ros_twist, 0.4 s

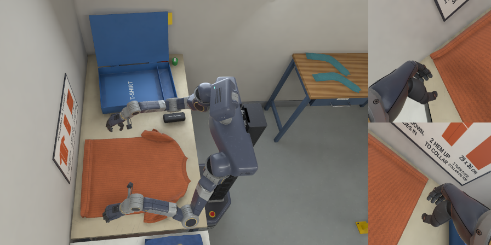R 590 -222 899, 3 0 -100, 100 0 3, 39, tips 15 19 124, 21 74 126, 4 74 125, -13 75 122, -28 77 109. L 587 292 898, 3 0 -100, -100 -1 -3, 39, tips 15 -19 125, 21 -74 125, 4 -74 125, -13 -75 122, -28 -77 109. Base. Camera 416 716 2462, -14 -52 -84, -99 10 10

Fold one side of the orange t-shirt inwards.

right_twist: {linear: {x: -0.180, y: -0.040, z: 0.004}, angular: {x: 0.00, y: 0.00, z: 0.00}}
right_gripper: {position: 0.040}
right_thumb: {thumb_x: 0.000, thumb_y: 0.000, thumb_z: 0.000}
right_index: {index_x: 0.000, index_y: 0.000, index_z: 0.000}
right_middle: {middle_x: 0.000, middle_y: 0.000, middle_z: 0.000}
right_ring: {ring_x: 0.000, ring_y: 0.000, ring_z: 0.000}
right_little: {little_x: 0.000, little_y: 0.000, little_z: 0.000}
left_twist: {linear: {x: -0.181, y: 0.036, z: 0.005}, angular: {x: 0.00, y: 0.00, z: 0.00}}
left_gripper: {position: 0.040}
left_thumb: {thumb_x: 0.000, thumb_y: 0.000, thumb_z: 0.000}
left_index: {index_x: 0.000, index_y: -0.002, index_z: 0.000}
left_middle: {middle_x: 0.000, middle_y: -0.002, middle_z: 0.000}
left_ring: {ring_x: 0.000, ring_y: 0.000, ring_z: 0.000}
left_little: {little_x: 0.000, little_y: 0.000, little_z: 0.000}
cmd_vel: {linear: {x: 0.000, y: 0.000}, angular: {z: 0.000}}
